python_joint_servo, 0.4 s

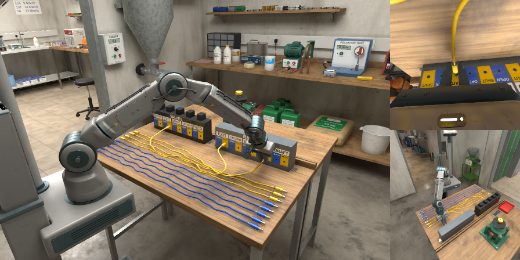R joints 26 55 -7 73 43 35 -69, 714 -300 54, 49 8 -87, -14 99 1, 12. Torso joints 492. Base. Camera -186 -860 664, 61 68 -41, 73 -68 -4
arm.servo_j([0.459, 0.953, -0.118, 1.281, 0.748, 0.618, -1.205])
arm.gripper.move(0.012)
torso.move(0.492)
base.move(0.000, 0.000, 0.000)

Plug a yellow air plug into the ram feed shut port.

arm.servo_j([0.435, 0.994, -0.137, 1.201, 0.731, 0.648, -1.152])
arm.gripper.move(0.000)
